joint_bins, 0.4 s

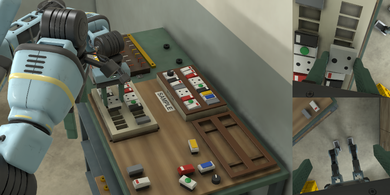R joints 144 18 -71 89 -64 115 -99, 428 -62 359, 0 0 -100, 0 -100 0, 110. L joints 120 69 -88 118 -88 93 -17, 436 339 90, 0 -1 -100, -91 -41 0, 44. Torso joints 387. Base. Camera 628 -751 934, -6 79 -60, 100 6 -2

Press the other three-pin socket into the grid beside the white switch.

128 128 128 128 128 128 128 255 120 128 125 128 120 120 127 78 128 128 128 128
